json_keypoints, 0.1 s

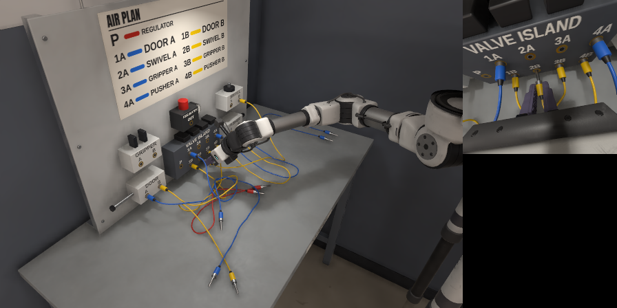R 877 89 900, 68 1 -73, 1 -100 0, 13. Base. Camera 288 804 1576, 47 -67 -57, -82 -57 0
{"arm": {"points": [794.8, 87.7, 988.1, 876.5, 105.0, 900.4, 876.8, 72.5, 900.3]}, "base": [0.0, 0.0, 0.000]}

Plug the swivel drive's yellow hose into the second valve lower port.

{"arm": {"points": [798.2, 87.4, 988.0, 880.1, 98.5, 900.4, 880.3, 78.4, 900.3]}}
